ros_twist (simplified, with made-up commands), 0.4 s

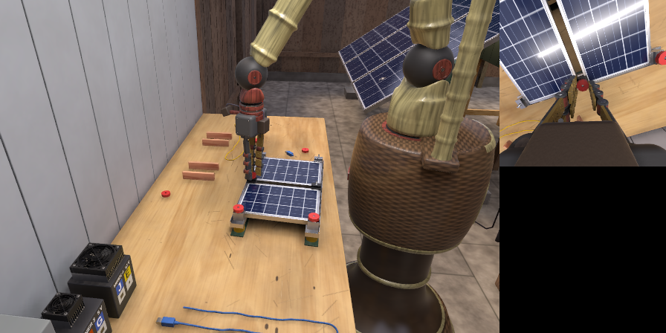R 453 275 86, 0 0 -100, 14 99 0, 25. Base. Camera 135 1117 584, 32 -82 -47, -93 -36 -1

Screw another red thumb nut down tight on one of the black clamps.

twist: {linear: {x: 0.000, y: -0.001, z: -0.001}, angular: {x: 0.00, y: 0.00, z: -2.22}}
gripper: {position: 0.014}
cmd_vel: {linear: {x: 0.000, y: 0.000}, angular: {z: 0.000}}
